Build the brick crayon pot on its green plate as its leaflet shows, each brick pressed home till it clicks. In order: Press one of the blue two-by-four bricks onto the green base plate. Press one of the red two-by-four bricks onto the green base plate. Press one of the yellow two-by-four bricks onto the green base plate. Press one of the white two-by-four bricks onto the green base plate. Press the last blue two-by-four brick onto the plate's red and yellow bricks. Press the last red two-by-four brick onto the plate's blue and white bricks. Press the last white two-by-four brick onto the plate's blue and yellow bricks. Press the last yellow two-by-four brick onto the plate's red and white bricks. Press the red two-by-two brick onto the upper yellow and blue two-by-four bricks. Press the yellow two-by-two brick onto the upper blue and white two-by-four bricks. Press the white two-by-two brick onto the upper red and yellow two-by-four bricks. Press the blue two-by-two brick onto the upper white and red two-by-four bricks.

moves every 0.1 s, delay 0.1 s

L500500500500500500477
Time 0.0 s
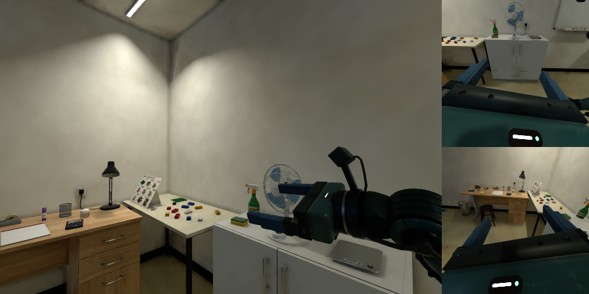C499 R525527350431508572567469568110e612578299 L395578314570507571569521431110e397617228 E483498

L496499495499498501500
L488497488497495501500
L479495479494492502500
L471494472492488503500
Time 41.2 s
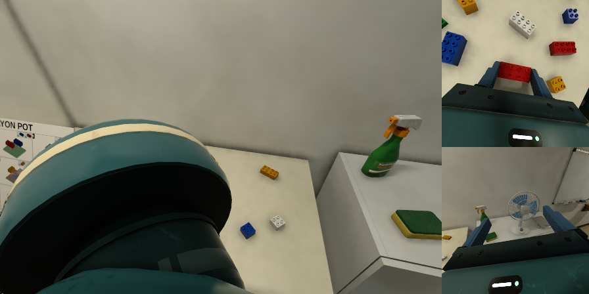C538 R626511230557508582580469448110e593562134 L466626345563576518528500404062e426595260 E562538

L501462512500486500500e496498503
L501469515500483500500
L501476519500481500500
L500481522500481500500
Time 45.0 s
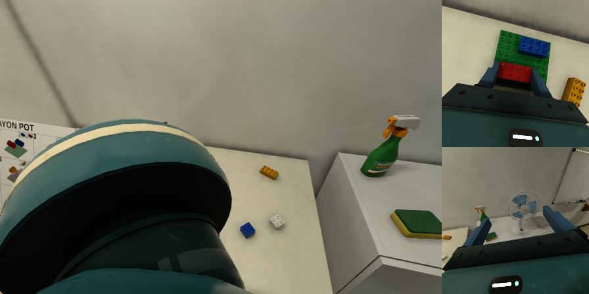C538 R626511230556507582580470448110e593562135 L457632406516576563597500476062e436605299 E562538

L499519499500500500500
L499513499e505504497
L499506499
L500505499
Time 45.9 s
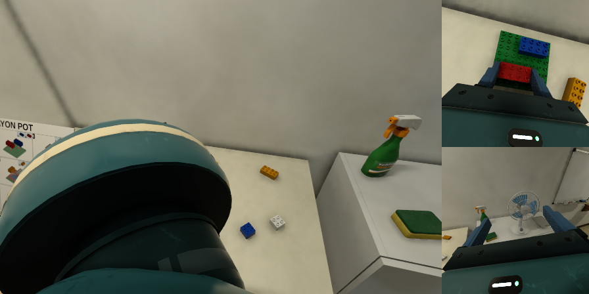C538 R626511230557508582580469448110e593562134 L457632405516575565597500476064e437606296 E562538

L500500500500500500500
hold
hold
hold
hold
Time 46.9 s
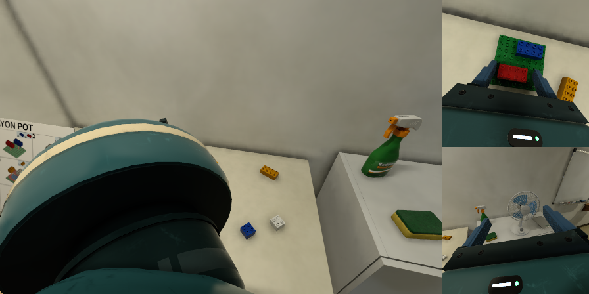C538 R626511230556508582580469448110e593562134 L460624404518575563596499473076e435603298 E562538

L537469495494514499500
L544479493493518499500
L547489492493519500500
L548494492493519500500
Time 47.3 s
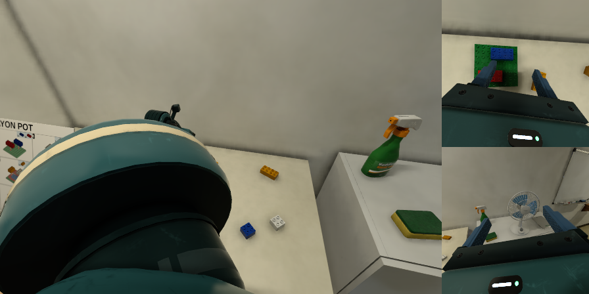C538 R626511230557508582580469448110e593562134 L477615402532580550587496452076e434598309 E562538

L547498491493519500500
L545499491494520500500
L544498490495520500500e511493524
L543497490495520500500
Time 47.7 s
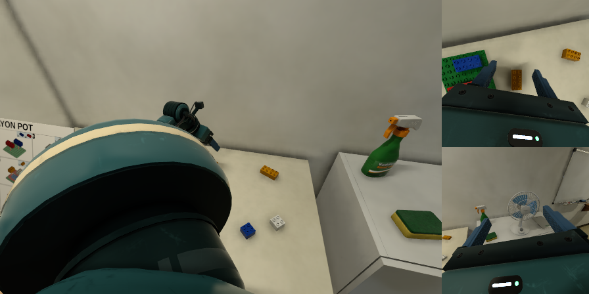C538 R626511230557508582580469448110e593562134 L496614398543584533571491430076e437594319 E562538

L542496489496520500500
L540496489497520499500
L539496488498520499500
L537495488499520499500
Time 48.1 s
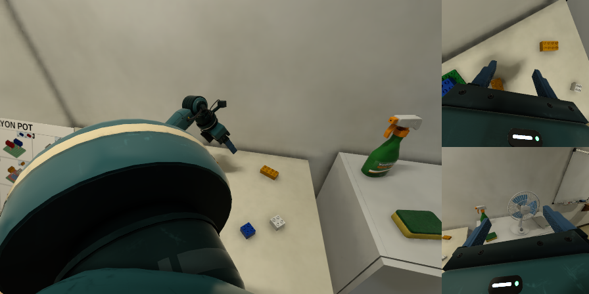C538 R626511230557508582580469448110e593562134 L513613393550585515548487413076e442590329 E562538

L536495489499520498500
L534495489500520498500
L532496489500520498500
L530496488501520497500
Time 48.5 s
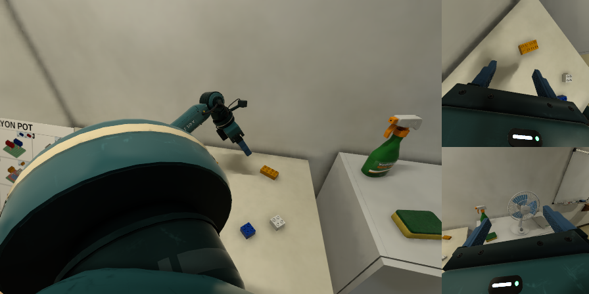C538 R626511230557508582580469448110e593562134 L527611389553585499521486403076e448586337 E562538

L529496489501520496500e520497512
L527497490501519496500
L525499491501519496500
L523500491502520495500
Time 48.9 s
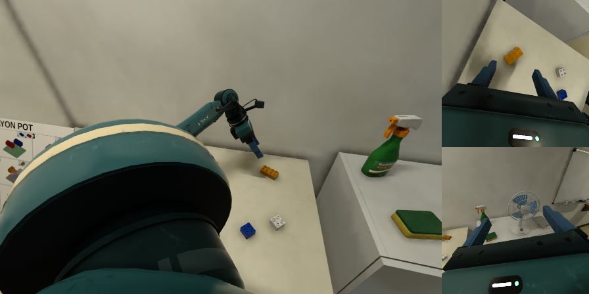C538 R626511230557508582580469448110e593562134 L538610384555582485492487401076e456584342 E562538

L521502491502520494500
L519504492502519494500
L517507494502518494500
L517508495501519493500
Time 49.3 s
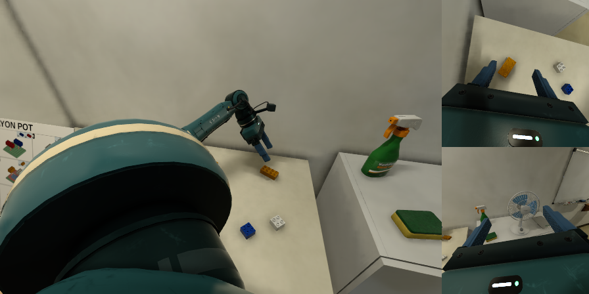C538 R626511230557508582580469448110e593562134 L547611381555578472464492407076e464584344 E562538

L515512495501519492500
L513514496501518492500
L510517496500515493500
L508518498500512495500
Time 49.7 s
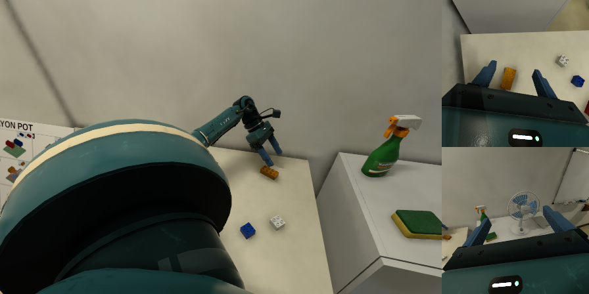C538 R626511230557508582580469448110e593562134 L552617380554573458441498419076e474585345 E562538

L505519499500508496500
L502516499500504498500
L501510499500502499500
L500504500
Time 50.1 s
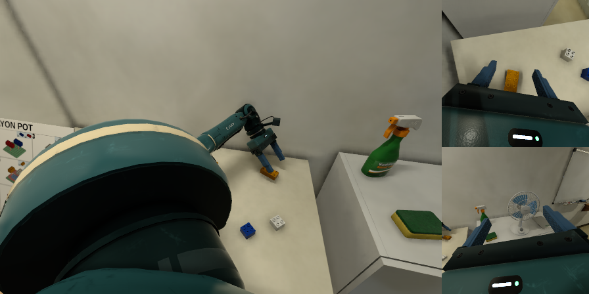C538 R626511230557508582580469448110e593562134 L553623379553571454435500424076e478586345 E562538

hold
hold
hold
L499507500500500500479
L499514500
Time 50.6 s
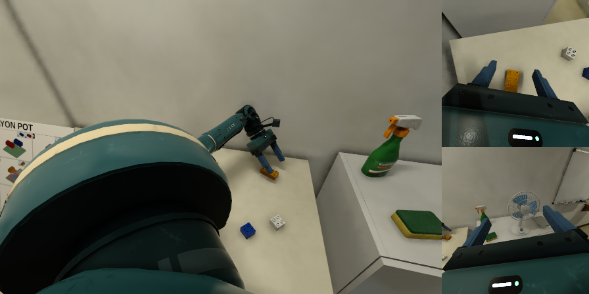C538 R626511230556508582580469448110e593562134 L553624379553571454434500425075e478586345 E562538

L499521500
L499522500
L500518500
L500512500
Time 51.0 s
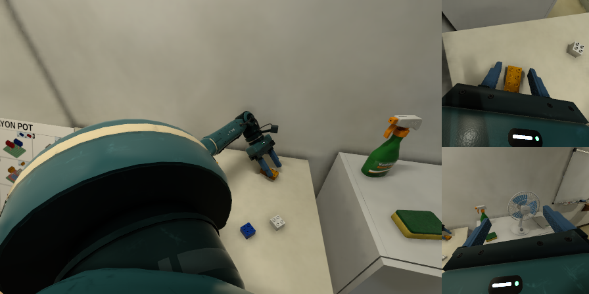C538 R626511230556508582580469448110e593562134 L553632379553571453434500425055e480588344 E562538

hold
L500502500
hold
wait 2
L500500500500500500460
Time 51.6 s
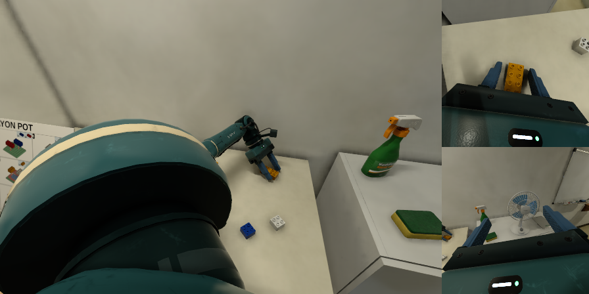C538 R626511230556508582580469448110e593562134 L553634379553571454434500425055e480588344 E562538

L500500500500500500460
L500500500500500500460
L500500500500500500460
L500500500500500500465
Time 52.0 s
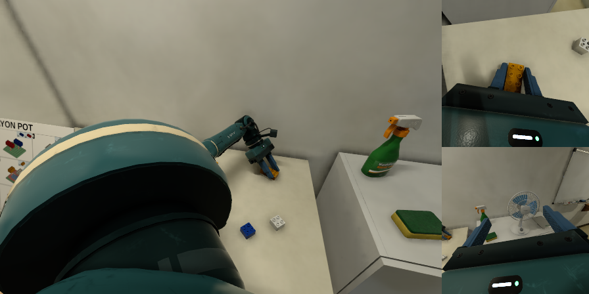C538 R626511230556508582580469448110e593562134 L553634379553571454434500425031e480588344 E562538

hold
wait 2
L500495500e499502499
L500488500e498501500
L500481500e496498501
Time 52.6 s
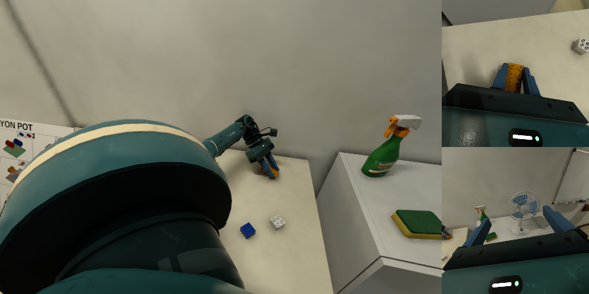C538 R626511230557508582580469448110e593562134 L553632379553571454434500424030e480588344 E562538

L500477500
L500479500
L500484500
L500491500500500500500
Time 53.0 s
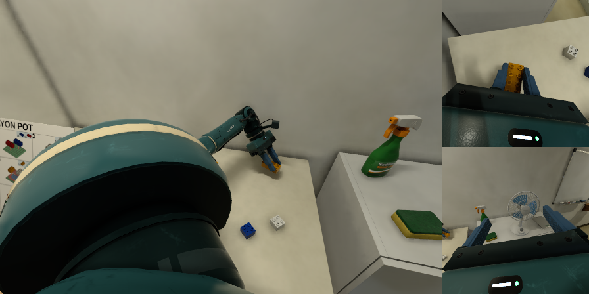C538 R626511230556508582580469448110e593562134 L553624379553571454434500425030e478586345 E562538

hold
hold
hold
L495500502500496500500
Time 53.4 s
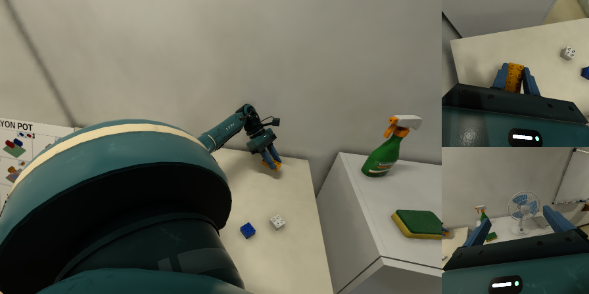C538 R626511230556508582580469448110e593562134 L553623379553571454434500424030e478586345 E562538

L490499504500492500500
L483497507500487500500
L480495509500484500500
L477495510500482500500
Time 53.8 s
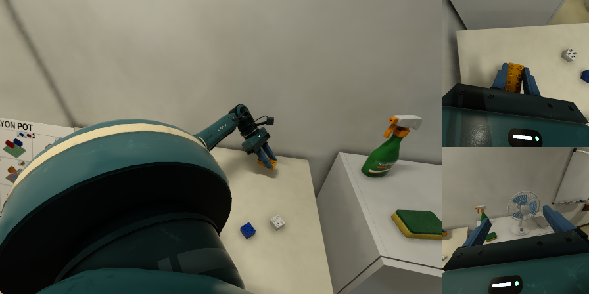C538 R626511230556508582580469448110e593562134 L547622382560571463448500415030e467588343 E562538

L475495511500481500500e466505487
L474496511500480500500e467506485
L474496511500480500500e469505484
L474496511500480501500e472504483
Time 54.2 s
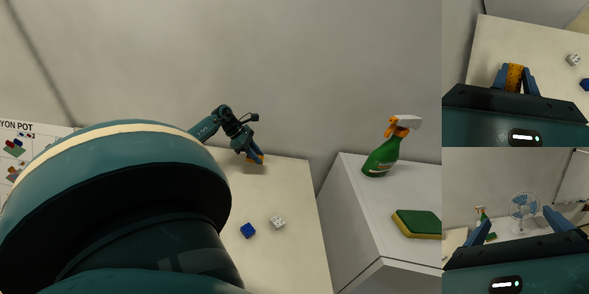C538 R626511230556508582580469448110e593562134 L536620386568571482474500403030e453589337 E562538

L474496511499480500500
L473497511499480500500
L473497511500480500500
L473497511500480501500
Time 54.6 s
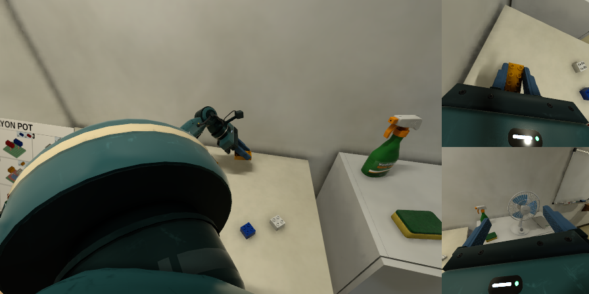C538 R626511230556508582580469448110e593562134 L525618391571571502503500400030e444592329 E562538

L473497511500480501500
L472498511500480500500
L472498511500480500500e489508480
L472498511500480501500e492508481
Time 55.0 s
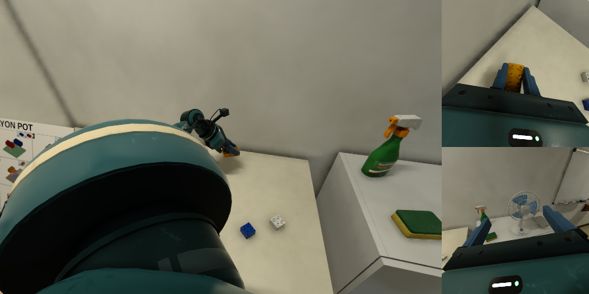C538 R626511230556508582580469448110e593562134 L514617395567571522531500405030e438594321 E562538

L472498511500480501500
L471498511500480500500
L471499511500480500500
L472499511500480501500
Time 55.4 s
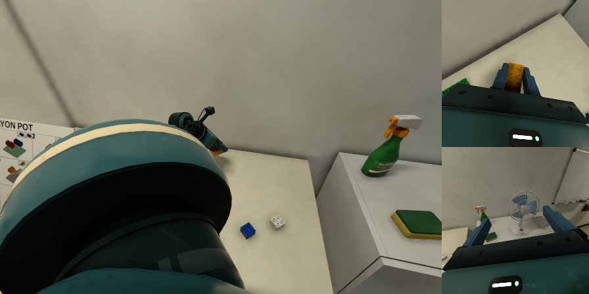C538 R626511230556508582580469448110e593562134 L502616400558571540557500418030e435596314 E562538

L471500510500480501500
L471499510500480500500
L470500510500480500500
L470500510500480501500
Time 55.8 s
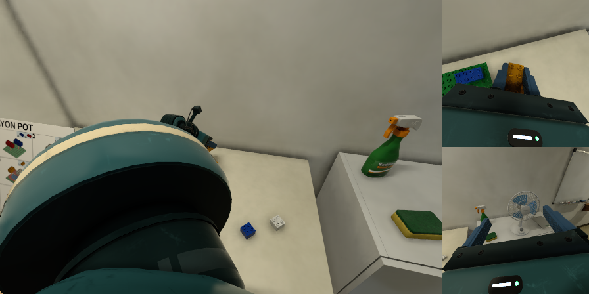C538 R626511230556508582580469448110e593562134 L490615404544571555578500437030e434598309 E562538

L470501509500480501500
L470502509500480500500
L471505508500481500500
L475509507500483501500
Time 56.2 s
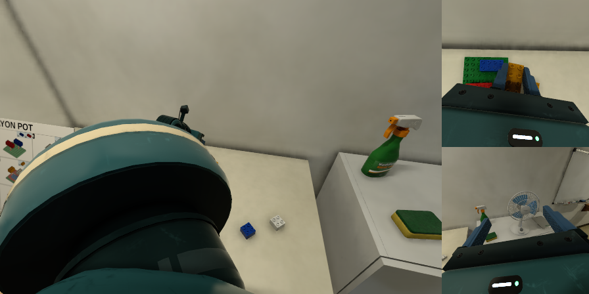C538 R626511230556508582580469448110e593562134 L477616408527571565592500462030e435601306 E562538

L480513506500486501500
L487515504500491500500
L493515502500495500500
L498510500
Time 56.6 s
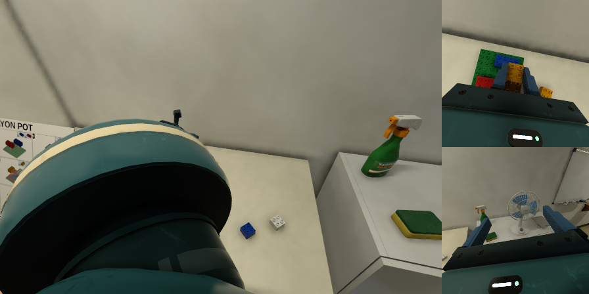C538 R626511230556508582580469448110e593562134 L471622409517571568597500475030e437603303 E562538

L499504500
L500501500e503503499
hold
hold
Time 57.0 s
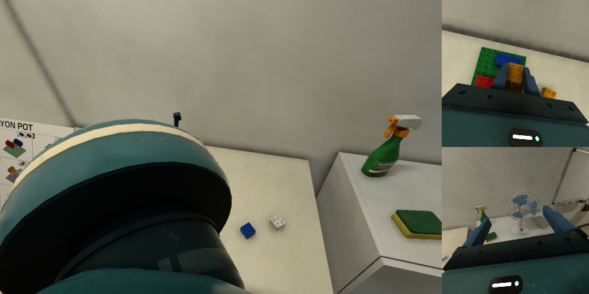C538 R626511230557508582580469448110e593562134 L471623409517571568597500476030e438604303 E562538

hold
L500502499
L501503498
L501506498
L500508500
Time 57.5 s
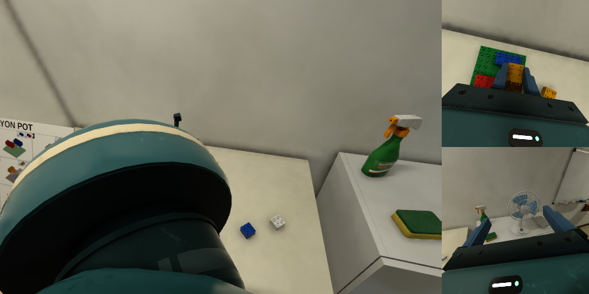C538 R626511230556508582580469448110e593562134 L471624409517571568597500476030e438604302 E562538

L500512500
L500513500
L499511501
L499508502
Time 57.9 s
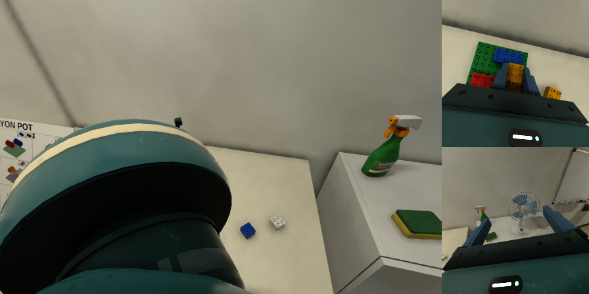C538 R626511230556508582580469448110e593562134 L471629409517571568597500476030e439605301 E562538

L499507501
L500506500
L500509500499500500500
L500513500498500500500
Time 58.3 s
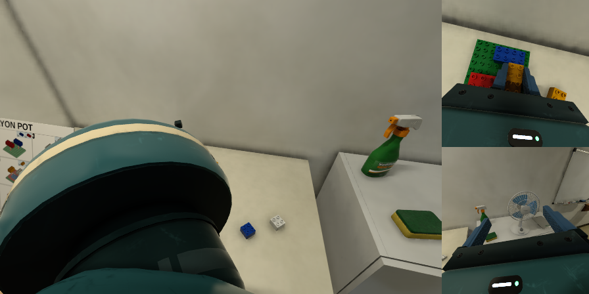C538 R626511230556508582580469448110e593562134 L471631410517571569597500476030e440606301 E562538

L500518499
L500520499
L500520499500500500500
L500520499501500500500
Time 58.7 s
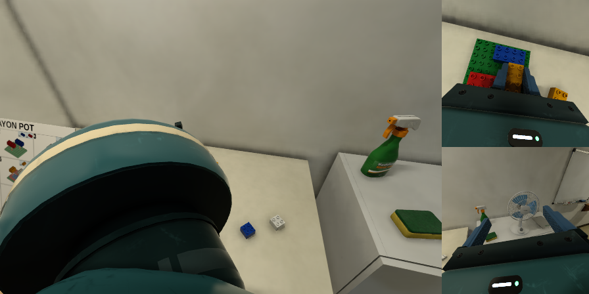C538 R626511230556507582580470448110e593562135 L471632410518569570597500476030e440606301 E562538

L500519499502500499500
L500518499501500499500
L500511499
L500505499498500500500
